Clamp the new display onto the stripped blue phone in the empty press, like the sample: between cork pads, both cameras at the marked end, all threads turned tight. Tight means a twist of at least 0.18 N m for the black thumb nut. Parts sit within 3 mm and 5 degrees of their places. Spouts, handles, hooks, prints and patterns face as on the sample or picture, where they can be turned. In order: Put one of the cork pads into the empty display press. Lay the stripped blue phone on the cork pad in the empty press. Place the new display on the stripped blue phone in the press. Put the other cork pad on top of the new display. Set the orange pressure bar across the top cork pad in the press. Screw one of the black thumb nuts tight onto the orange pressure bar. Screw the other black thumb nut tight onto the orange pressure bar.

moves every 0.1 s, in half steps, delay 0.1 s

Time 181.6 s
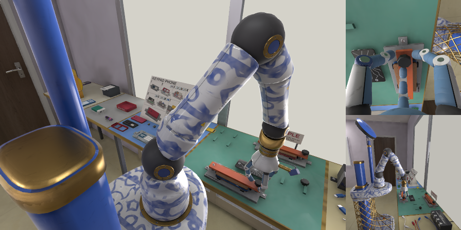C529 R582639374500600500404500472040t500473646i524514646m476514646e544509349

R500498500500538500500t500504500i497498500m504498500
R500498500500568500500t500504500i497498500m504498500
R500500500500594500500t500504500i497499500m504498500
R500500500500608500500t500504500i496499500m504498500
R500500500500610500500t500504500i500501500m504497500
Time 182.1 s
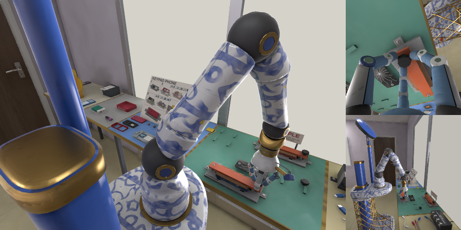C529 R582639374500600500402500521028t500479646i521511646m481511647e543509353

R500500500500608500500t500506498i492497497m507495497
R500500500500610500500t500517491i477488487m521487486
R499500502500610500500t500527483i465481475m532481474
R499498502500608500500t500529481i464481472m534480471
R499496502500610500500i465481473m534481472
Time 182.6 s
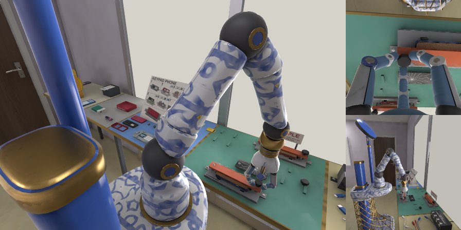C529 R582640374500600500467500594023t500481646i519510646m484509646e540509360

R499496502500610500500
R498496503500608500500m534482473
R499496504500610500500e484504540
R499496504500608500500
R499496504500608500500
